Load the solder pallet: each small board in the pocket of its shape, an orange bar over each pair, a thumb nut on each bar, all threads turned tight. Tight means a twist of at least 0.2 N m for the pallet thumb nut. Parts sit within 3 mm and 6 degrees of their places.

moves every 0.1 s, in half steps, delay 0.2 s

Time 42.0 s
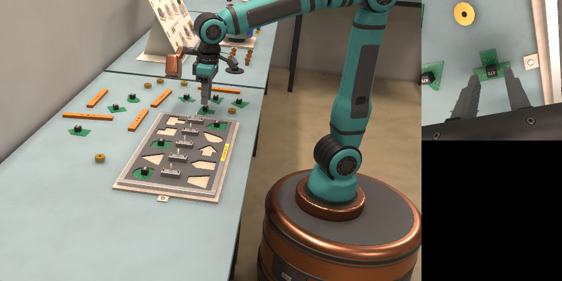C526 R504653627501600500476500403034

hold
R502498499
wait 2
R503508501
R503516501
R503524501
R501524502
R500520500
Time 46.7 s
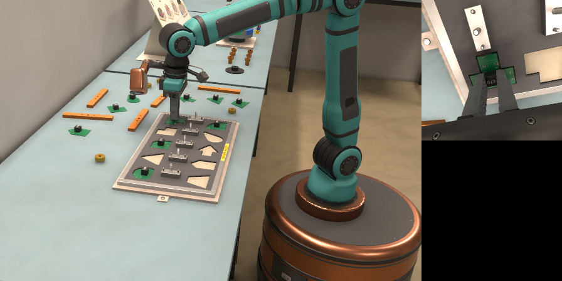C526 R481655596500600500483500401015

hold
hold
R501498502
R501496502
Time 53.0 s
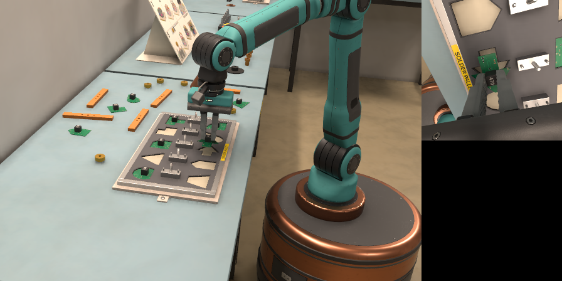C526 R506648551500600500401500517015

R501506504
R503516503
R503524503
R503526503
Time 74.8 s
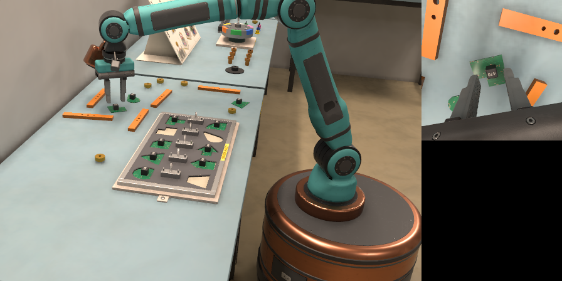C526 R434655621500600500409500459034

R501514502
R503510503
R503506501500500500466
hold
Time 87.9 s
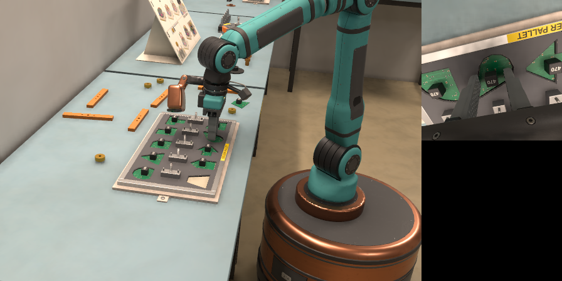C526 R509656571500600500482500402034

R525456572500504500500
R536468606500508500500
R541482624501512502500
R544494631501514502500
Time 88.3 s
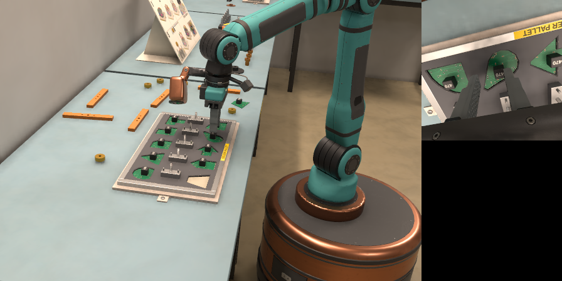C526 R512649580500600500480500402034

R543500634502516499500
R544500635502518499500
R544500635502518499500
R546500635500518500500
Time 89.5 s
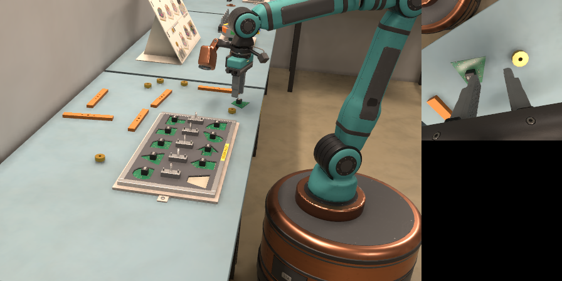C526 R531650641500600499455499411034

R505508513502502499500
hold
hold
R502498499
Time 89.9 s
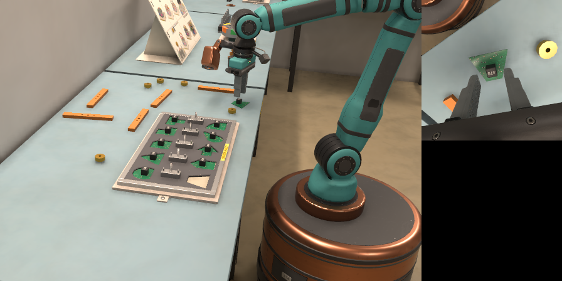C526 R533653647500600500452500412034

hold
R502502499
R501510497
R501518497
R501524497
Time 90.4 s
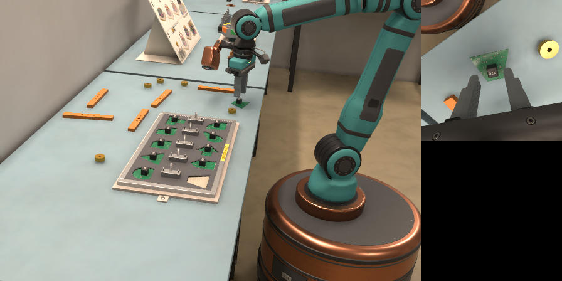C526 R533654647500600500452500412034

R502522499
R500518500
R502512499
R502508499
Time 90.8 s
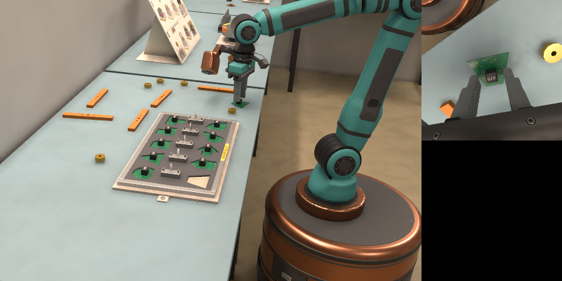C526 R533658646500600500452500412034

R502504499
hold
hold
R503498501501500502466
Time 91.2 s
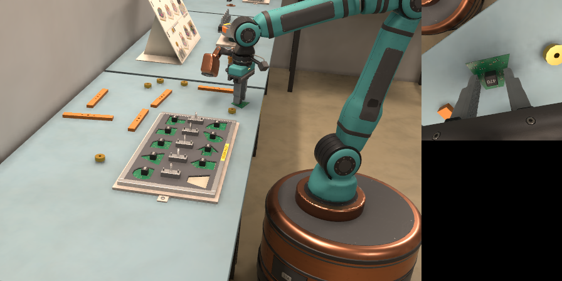C526 R533659646500600500452500412034

hold
R502498499
hold
R499490498
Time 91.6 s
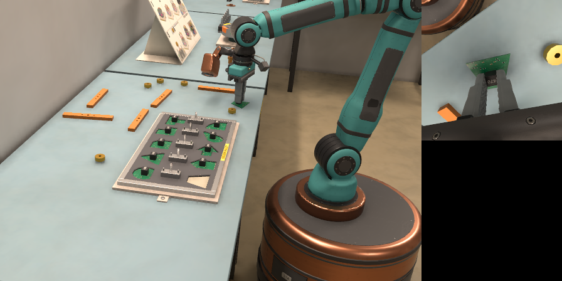C526 R533659646500600500452500412015

R500474496
R495458476
R488450442500498500500
R478456408
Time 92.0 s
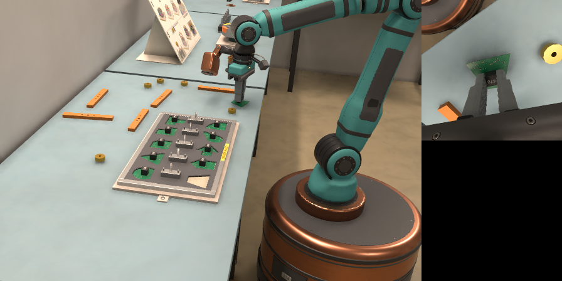C526 R532656645500600500452500412015

R469470381499494498500
R467482369497494499500
R467488365498490501500
R468492362498490501500
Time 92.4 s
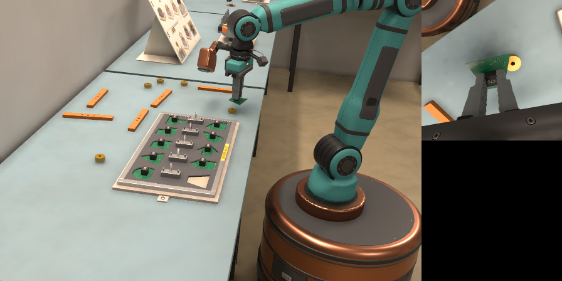C526 R528650628500600501454501411015

R466492363498490501500
R466494363497490499500
R466494363497490499500
R466492363498490501500
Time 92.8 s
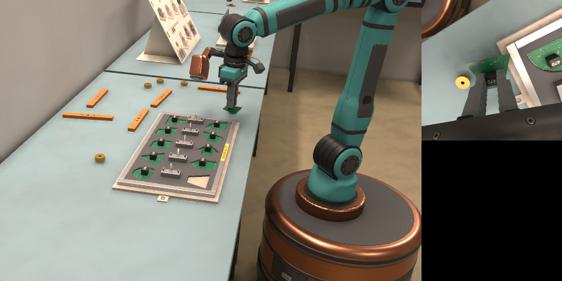C526 R522649603500600501460500408015

R466492363498490501500
R466492363498490501500
R467492365500488500500
R465492365500488500500
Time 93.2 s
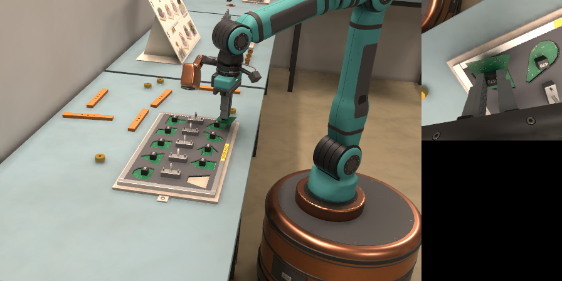C526 R517648583500600500465500406015

R465492365500488500500
R465492365497490499500
R467492365497490499500
R467492365498490501500
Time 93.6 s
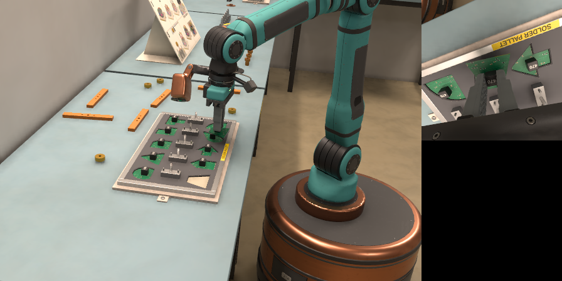C526 R510647557500600501472501404015

R468492366498490501500
R466492367498490501500
R466492367498490501500
R467494371498490501500
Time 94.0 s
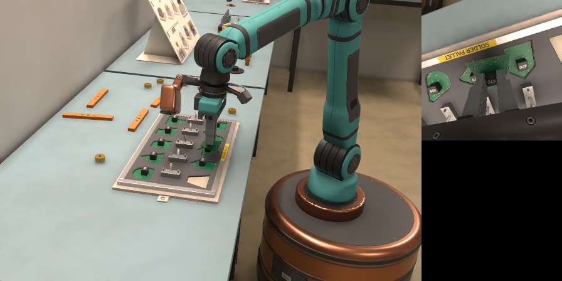C526 R506646538500600501477501403015

R470500378
R475506400498494501500
R484514429
R491514461
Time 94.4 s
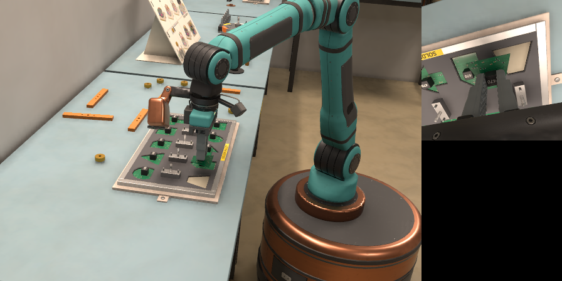C526 R500646517500600500482500402015

R498508484
R500502496
hold
hold
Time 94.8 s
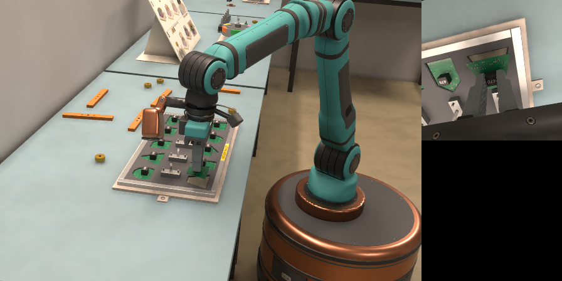C526 R499649512500600500482500402015

R503508503
R504516505
R504524505
R503524503
R503522503
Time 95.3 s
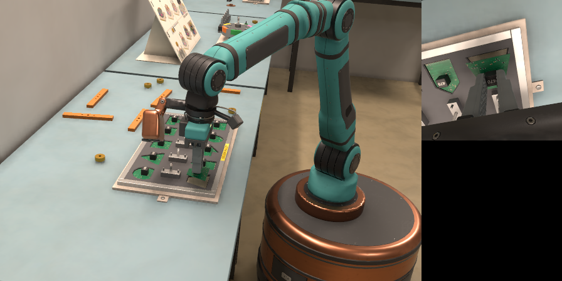C526 R499651512499600500482500402015

R503518501
R503512501
R503508501
hold
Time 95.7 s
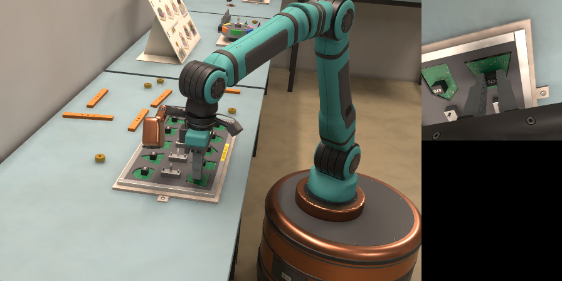C526 R499655512500600500482500402015

R503502501500500500519
hold
hold
hold
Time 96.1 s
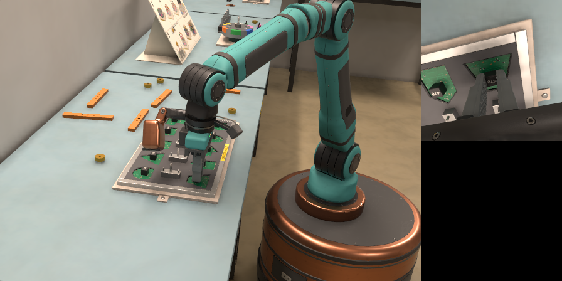C526 R499656512500600500482500402034

R501492504500498500500
R501478504
R499460507
R490436528500490500500
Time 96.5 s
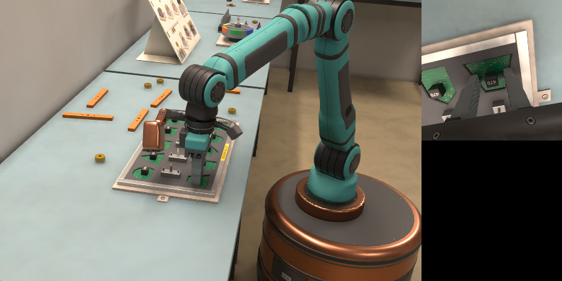C526 R499655512500600500483500401034

R476426553500480500503
R461440585500466500500
R449466609500454500500
R443490622500444500500
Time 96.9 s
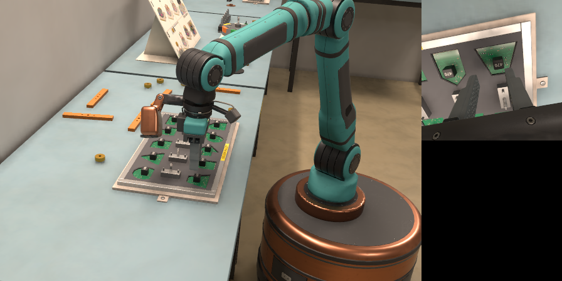C526 R496645519500600500492500400037

R441502627500438500500
R441506627500436500500
R442508629500436500500
R440508630500434500500
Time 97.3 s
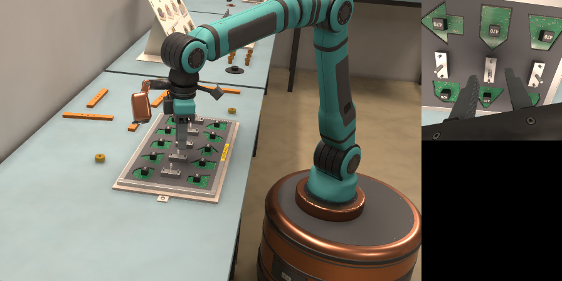C526 R486645539500600500526500403037

R440508630501434502500
R439508628501434502500
R439508628501434502500
R439510628500434500500
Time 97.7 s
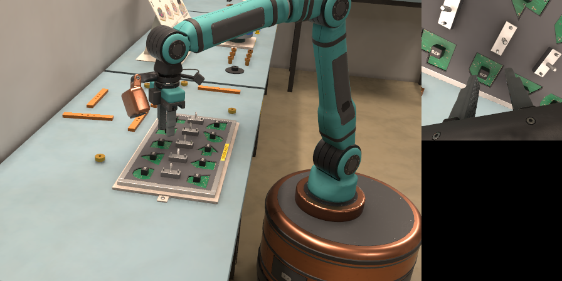C526 R475647560500600500560500420037

R440508630500434500500
R440510630500434500500
R441510627503436501500
R445514619503440501500
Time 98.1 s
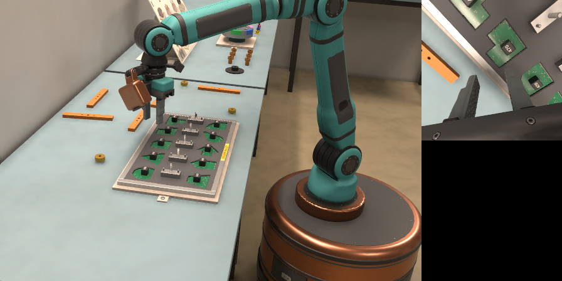C526 R463649583500600499588499452037

R450516606503448501500
R464520581500462500500
R477522555500474500500
R490516528
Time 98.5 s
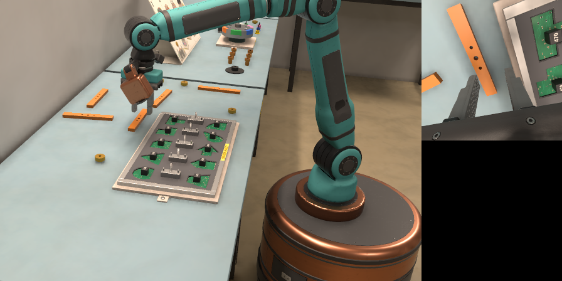C526 R455652600500600500598500478037

hold
hold
hold
R503506501
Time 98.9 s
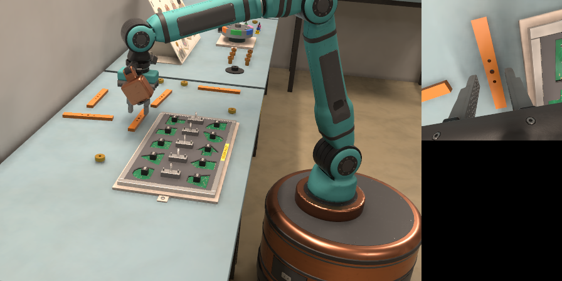C526 R454654602500600500598500482037

R505516502
R505524502
R503524503
R503520501
R501514502
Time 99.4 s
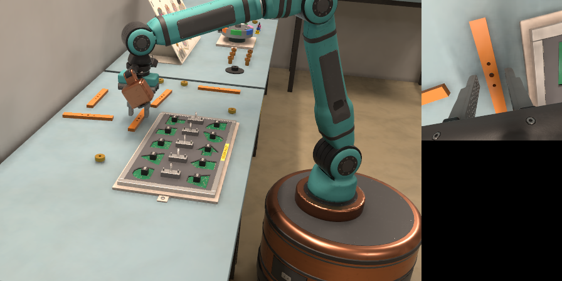C526 R454658602500600500598500482037

R503508501
R503504501500500500463
hold
hold
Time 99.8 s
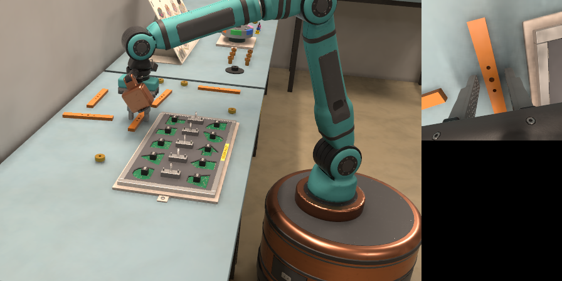C526 R454660602500600500598500482025

hold
R501496502
R503480501
R507460495500502500500
R526442468500516500500
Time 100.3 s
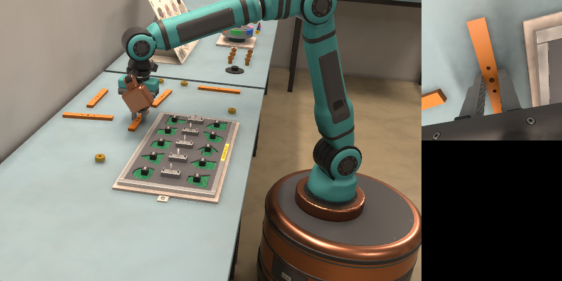C526 R454659602500600500598500482019

R548438438501534502500
R571446409501564502500
R582458394500586500500
R588466387498604501500
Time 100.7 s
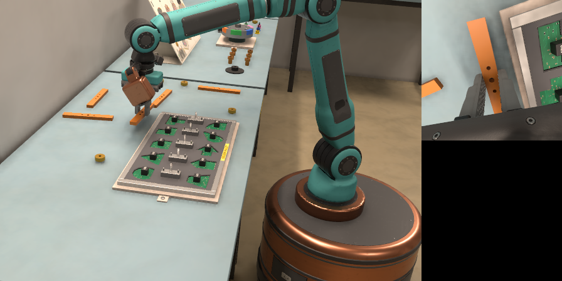C526 R462650591500600501592501460019

R587468385498610501500
R589468384498612501500
R587468385498612501500
R585474390498612501500
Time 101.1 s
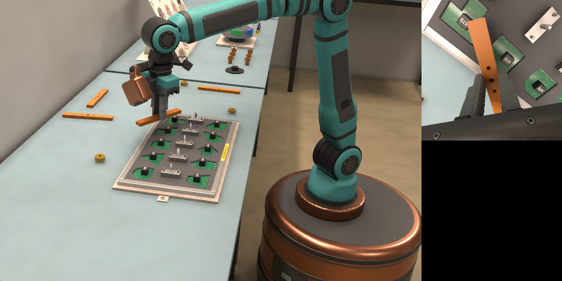C526 R475646575500600501558501418019

R578480400500608500500
R562496423500590500500
R542506449500568500500
R522510474498540501500
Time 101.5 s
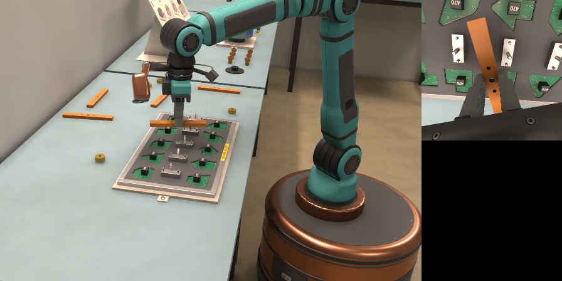C526 R489643556500600501495501400019

hold
hold
hold
hold
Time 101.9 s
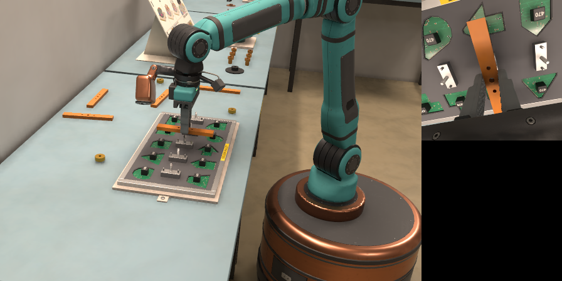C526 R490645554500600500483500401019

R503500501
R501502502
R501506502
R501510502
R503514501
R503516501
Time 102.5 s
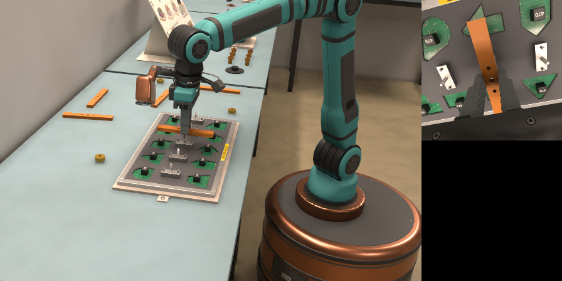C526 R490645554500600500483500401019

R503518501
R501518502
R501518502
R501514502
